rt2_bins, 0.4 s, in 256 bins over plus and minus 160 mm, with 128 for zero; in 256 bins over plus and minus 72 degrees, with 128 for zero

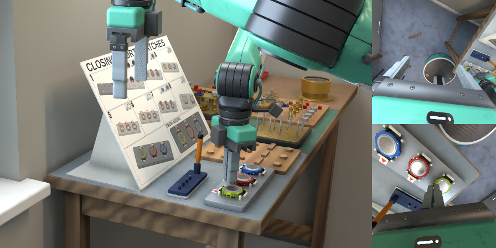R 489 -73 47, 0 0 -100, -60 80 0, 3. L 629 217 309, 0 0 -100, 0 -100 0, 110. Base. Camera 373 1141 545, 17 -94 -30, -98 -19 4

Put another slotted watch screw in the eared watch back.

0 128 128 123 128 128 128 244 128 128 128 128 128 128 0 128 128 128
